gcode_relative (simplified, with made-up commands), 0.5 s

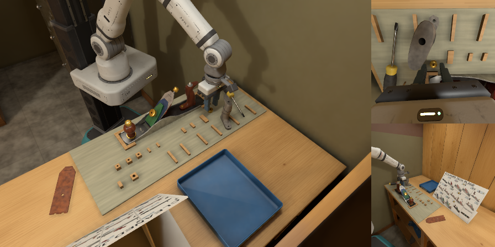R 593 5 861, -1 0 -100, -23 -97 0, 33. Camera 894 -594 1510, -38 54 -75, 81 58 1

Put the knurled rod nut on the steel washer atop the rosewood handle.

G91 G1 X-0.3 Y-0.4 Z-14.8 A0.0 B-0.1 C0.2 S33.2
